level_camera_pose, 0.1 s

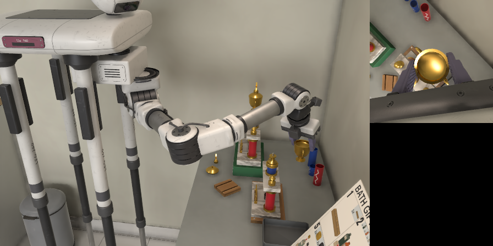R 382 587 1026, 30 90 31, 73 -1 -68, 54. Base. Camera 856, -1 44 90, 100 3 0
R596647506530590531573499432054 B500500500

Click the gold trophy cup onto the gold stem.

R584642507529590532575500433045
